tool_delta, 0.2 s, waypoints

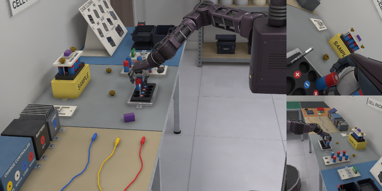R -60 719 1514, -16 96 24, -97 -20 15, 35, tips 13 15 105, 20 62 106, 6 63 106, -9 35 49, -18 34 44. Base. Camera 1562, -3 46 89, 100 5 0

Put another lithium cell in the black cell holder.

R499500496500500500501t500500500i500501500m500501500r500499505l500500505 B500500500
